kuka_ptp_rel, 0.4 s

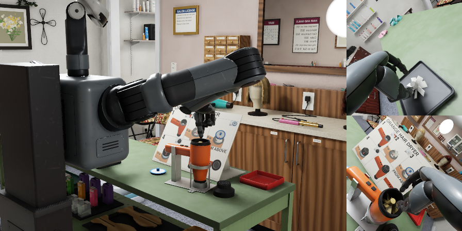R joints 99 74 -103 131 48 -48 79, 544 -77 1045, 11 3 -99, 94 34 11, 11, tips 17 27 124, 25 65 125, 6 44 75, -13 40 67. L joints 68 91 -91 105 -128 79 -60, 465 468 882, 2 11 -99, -21 -97 -11, 21, tips 17 -21 123, 26 -72 125, 6 -44 75, -13 -40 67. Torso joints 659. Base. Camera -611 -954 1373, 73 66 -18, 67 -75 0

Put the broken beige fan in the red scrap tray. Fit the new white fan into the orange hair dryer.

R: PTP_REL {A1 -2.67, A2 -1.77, A3 -1.86, A4 -0.34, A5 -6.18, A6 0.49, A7 4.03}
R: GRIP(11.0)
L: PTP_REL {A1 0.03, A2 0.03, A3 0.01, A4 0.09, A5 -0.01, A6 0.07, A7 0.03}
L: GRIP(20.8)
